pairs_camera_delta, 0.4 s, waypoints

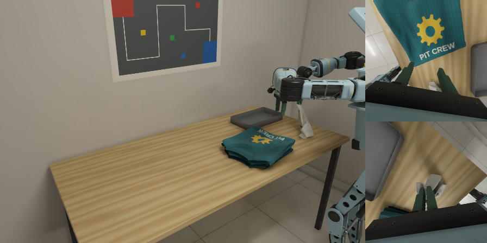R 794 -130 1784, 2 92 39, 99 5 -15, 6. L 567 -62 1527, 2 92 38, -10 -38 92, 60. Base. Camera 779, -2 -92 -39

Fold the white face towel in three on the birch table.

R: position x=+4 y=-38 z=-23 rotation rx=+0.1 ry=+1.7 rz=+0.8 grip=+1 | L: position x=+0 y=+0 z=+0 | base forward=+0 left=+0 turn_left=+0.0
